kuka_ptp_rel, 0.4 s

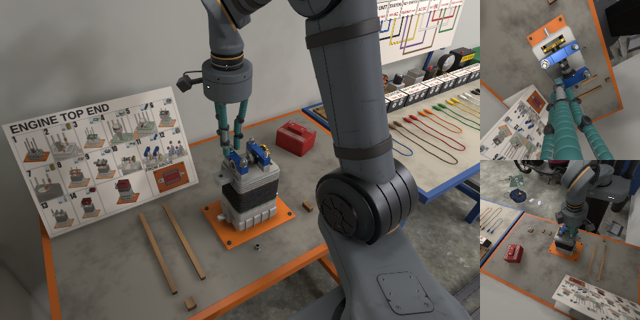R joints 24 -29 20 101 -20 70 62, 548 -34 238, -1 -1 -100, -97 -24 1, 23. Torso joints 789. Base. Camera 36 242 684, 65 -39 -65, -50 -87 2

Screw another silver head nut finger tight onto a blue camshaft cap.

PTP_REL {A1 5.15, A2 -6.83, A3 1.51, A4 -2.39, A5 -0.06, A6 1.06, A7 -46.75}
